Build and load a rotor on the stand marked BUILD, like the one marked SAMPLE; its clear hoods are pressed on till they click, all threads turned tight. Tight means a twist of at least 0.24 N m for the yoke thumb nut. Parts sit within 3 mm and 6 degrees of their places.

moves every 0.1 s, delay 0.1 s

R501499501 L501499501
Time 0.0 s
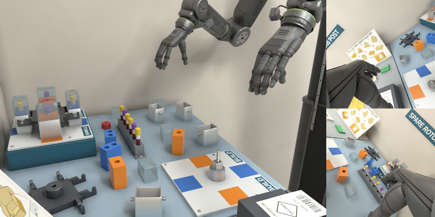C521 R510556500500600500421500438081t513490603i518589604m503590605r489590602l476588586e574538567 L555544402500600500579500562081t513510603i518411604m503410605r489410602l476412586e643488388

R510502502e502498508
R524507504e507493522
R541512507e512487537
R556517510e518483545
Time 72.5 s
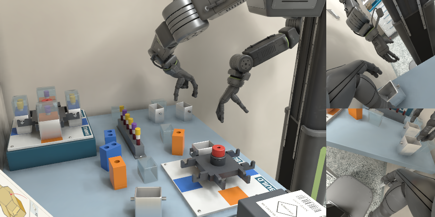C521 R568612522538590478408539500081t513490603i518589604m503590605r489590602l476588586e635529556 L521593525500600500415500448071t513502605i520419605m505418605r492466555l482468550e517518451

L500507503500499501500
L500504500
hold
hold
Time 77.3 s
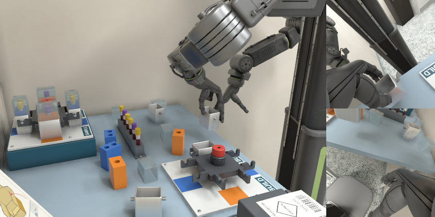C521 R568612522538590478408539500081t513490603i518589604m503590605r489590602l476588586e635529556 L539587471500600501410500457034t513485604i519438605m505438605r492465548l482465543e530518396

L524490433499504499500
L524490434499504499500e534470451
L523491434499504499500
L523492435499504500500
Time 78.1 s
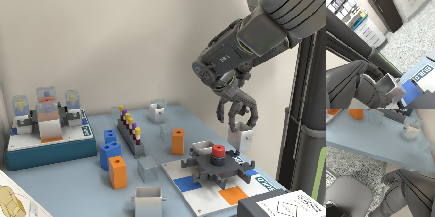C521 R568612522538590478408539500081t513490603i518589604m503590605r489590602l476588586e635529556 L553584431500600501407500464034t513485604i519438605m505438605r492464547l482465543e553500369

L503508490
hold
hold
hold
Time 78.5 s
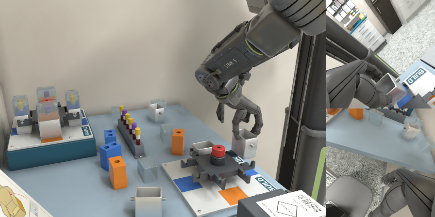C521 R568612522538590478408539500081t513490603i518589604m503590605r489590602l476588586e635529556 L553586429500600501406501465034t513485604i519438605m505438605r492464547l482465543e554500369

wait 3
L500500503
hold
hold
Lt501474493r499499500
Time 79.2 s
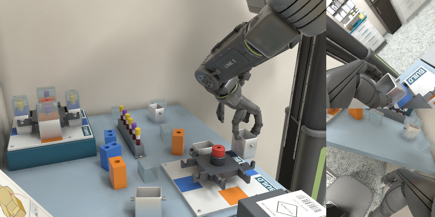C521 R568612522538590478408539500081t513490603i518589604m503590605r489590602l476588586e635529556 L553587429500600501406501465034t513485604i519438605m505438605r492464547l482465543e553501369

L500499501
hold
hold
L500501500499500500500
L499502500498500499500
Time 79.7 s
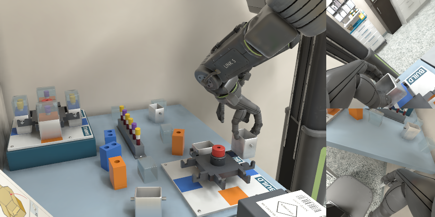C521 R568612522538590478408539500081t513490603i518589604m503590605r489590602l476588586e635529556 L553587429500600501406501465034t512485604i519438605m505438605r491464547l482465543e553501369

L499505500
L499507500
L500511500
L500514500
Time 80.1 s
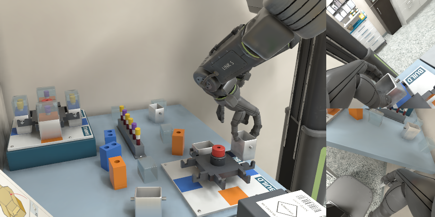C521 R568612522538590478408539500081t513490603i518589604m503590605r489590602l476588586e635529556 L553588429501600499406501465034t512485604i519438606m505438605r491464547l482465543e552502370

L500517501
L500521501
L499523502t499474493m501511498
L498523504
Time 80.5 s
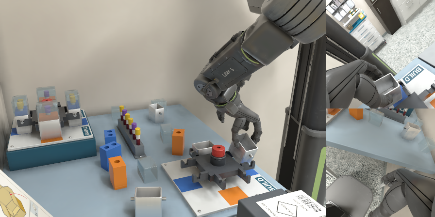C521 R569612522538590478408539500081t513490603i518589604m503590605r489590602l476588586e635529556 L554594428501600499406501465034t516485605i520438606m505439604r491464547l482465543e551505371

L498519505t495474492
L499515504
hold
Lt500474493i499513497m498511496
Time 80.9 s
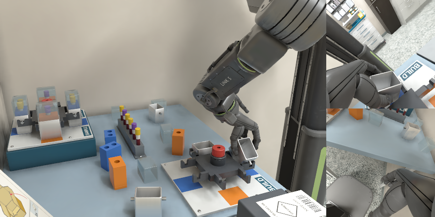C521 R569612522538590478408539500081t513490603i518589604m503590605r489590602l476588586e635529556 L553598429501600499406501466034t515486604i520439605m507439605r491463546l482465542e551507373

hold
hold
L499502501
L499496501
L499490501
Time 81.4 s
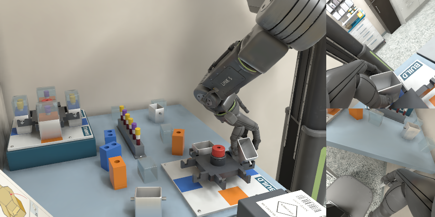C521 R569612522538590478408539500081t513490603i518589604m503590605r489590602l476588586e635529556 L553598429501600499406500466034t515486604i520439605m505439604r491463546l482465542e551507372

L499485501
L500481501
L501480501e501488495
L501480501
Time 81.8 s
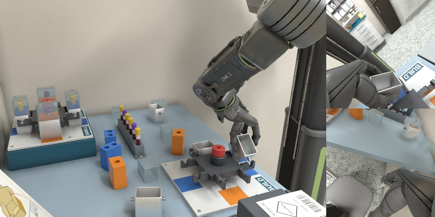C521 R568612522538590478408539500081t513490603i518589604m503590605r489590602l476588586e635529556 L553593429501600499406501465034t514486604i520439605m505439605r491463547l482465543e552504371

L500481500
L500484500
L500488500
L500492501
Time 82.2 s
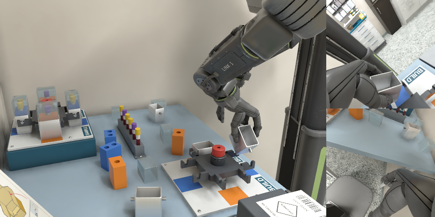C521 R568612522538590478408539500081t513490603i518589604m503590605r489590602l476588586e635529556 L553587429501600499406501465034t514486604i520439605m505439605r491463547l482465543e552501369

hold
Lt502473493
hold
hold
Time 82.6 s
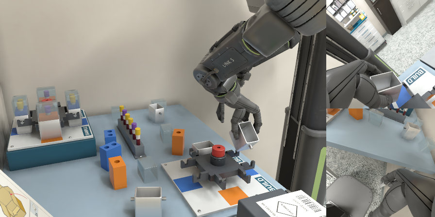C521 R568612522538590478408539500081t513490603i518589604m503590605r489590602l476588586e635529556 L553586429501600499406501465034t515486604i520439605m505439605r491463547l482465543e553500369

L498498508498496498500
L495498516495493495500
L491500527492489492500
L489505534490486491500
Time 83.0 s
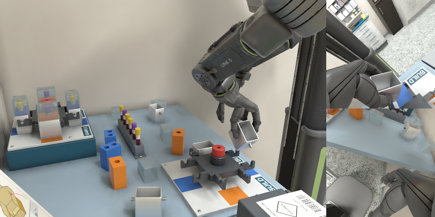C521 R568612522538590478408539500081t513490603i518589604m503590605r489590602l476588586e635529556 L552586432505600496408503461034t515486604i520439605m505439605r491463547l482465543e549503372

L487508538489484490500
L487510539489484489500
L487511540489484489500
L487512540489484489500e473522535
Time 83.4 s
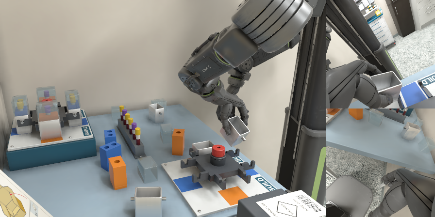C521 R568612522538590478408539500081t513490603i518589604m503590605r489590602l476588586e635529556 L548588443518597485417507445034t515486604i520439605m505439605r491463547l482465543e539511382

L487512539489484490500
L486512539489483490500
L487512539489483490500
L487512539489483489500
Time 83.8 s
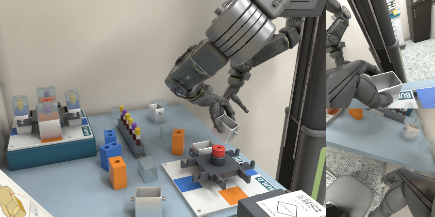C521 R568612522538590478408539500081t513490603i518589604m503590605r489590602l476588586e635529556 L544592456534591478430509429034t515486604i520439605m505439605r491463547l482465543e532518394

L487512538489484489500
L487513538489484490500
L487515536489484490500
L488517533490485491500
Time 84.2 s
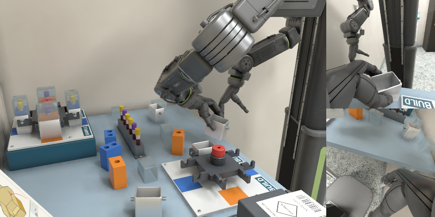C521 R568612522538590478408539500081t513490603i518589604m503590605r489590602l476588586e635529556 L540596468550583474445507416034t515486604i520439605m505439605r491463547l482465543e528525407

L491518525491487492500
L494517518493489494500
L497513510495492496500
L499510505497495498500
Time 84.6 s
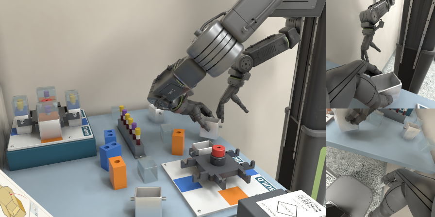C521 R568612522538590478408539500081t513490603i518589604m503590605r489590602l476588586e635529556 L537602477561575474459502409034t515486604i520439605m505439605r491463547l482465543e528530416

Le498500505
hold
hold
hold
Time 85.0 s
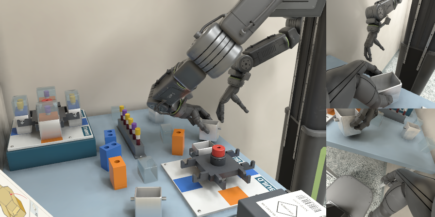C521 R568612522538590478408539500081t513490603i518589604m503590605r489590602l476588586e635529556 L537604478563573475462501408034t515486604i520439605m505439605r491463547l482465543e528530417

hold
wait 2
L502500498
hold
hold
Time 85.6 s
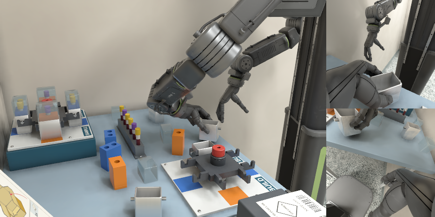C521 R568612522538590478408539500081t513490603i518589604m503590605r489590602l476588586e635529556 L537604477563573475462501408034t515486604i520439605m505439605r491463547l482465543e528530417

hold
hold
L500501500502500501500
L499502500503500502500
L499504500503500502500
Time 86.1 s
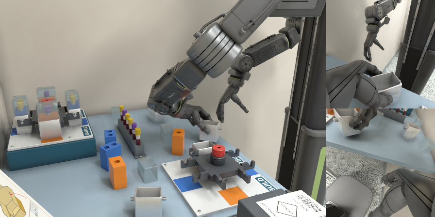C521 R568612522538590478408539500081t513490603i518589604m503590605r489590602l476588586e635529556 L537604477562574476462502408034t515486604i520439605m505439605r491463547l482465543e528530416

L500505500
L500506500
L500505500
L501503500
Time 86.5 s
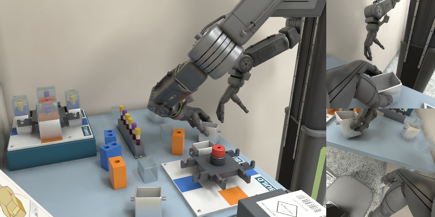C521 R568612522538590478408539500081t513490603i518589604m503590605r489590602l476588586e635529556 L536606477562575477462503408034t515486604i520439605m505439605r491463547l482465543e529531417

L501502500
hold
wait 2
L501499500t501486498i499507499m500506499
Lt499500500i500501500m500501500
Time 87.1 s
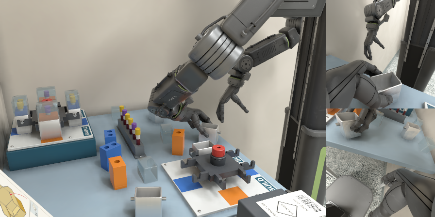C521 R568612522538590478408539500081t513490603i518589604m503590605r489590602l476588586e635529556 L537607477562575477462503408036t515487605i520438606m505439605r491463547l482465543e529531418

L501498500t500501500i500499500m500499500
L500497500t500501500i500498500m500498500
L496492502t500501500i500498500m500498500
L491485503t500502500i500497500m500497500
L488480505t500506500i500492500m500492500r500502502l500500502
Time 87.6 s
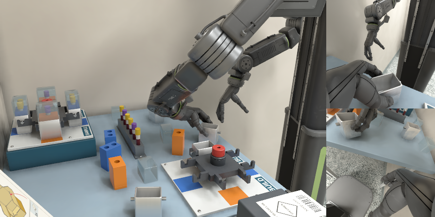C521 R568612522538590478408539500081t513490603i518589604m503590605r489590602l476588586e635529556 L535605478562575477462503408041t514489605i520436606m505436605r491463547l482465543e528530417

L487477505t499508500i500489500m500490500r500501503l500501503
L488477505t499506500m500492500r500502505l501502505e487486498
L489478504t499503500r500500504l500501503e485483499
L491483503r500500502l500500503e487486500
